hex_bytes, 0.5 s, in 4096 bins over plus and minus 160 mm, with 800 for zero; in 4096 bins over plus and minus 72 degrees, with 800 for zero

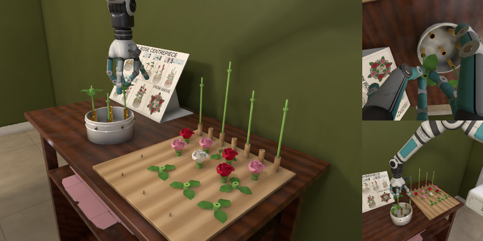R -186 235 919, 0 100 1, -94 -1 33, 13, tips 0 -6 145, 89 -29 145, 12 15 145, -11 14 146, -100 -32 140. Base. Camera 418, 1 37 93, 100 -3 0

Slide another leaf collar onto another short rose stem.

7F27FB8C3800800800FF3800800800800800800800800800800800800800800800800800800
